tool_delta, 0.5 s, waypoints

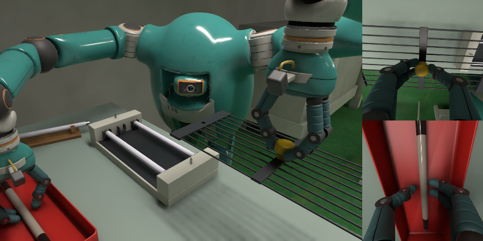R -318 384 378, 0 100 0, -67 0 -75, 25, tips 0 -22 145, 12 21 147, -12 21 147. L 161 203 331, -1 100 -1, -69 0 72, 17, tips 0 18 145, 12 -15 146, -12 -17 146. Base. Camera 406, 0 44 90, 100 -1 0

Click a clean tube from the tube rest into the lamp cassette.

R485493416500500499501t500499500i500500500m500500500 L500500499500500500485t500477489i500515494m500522489
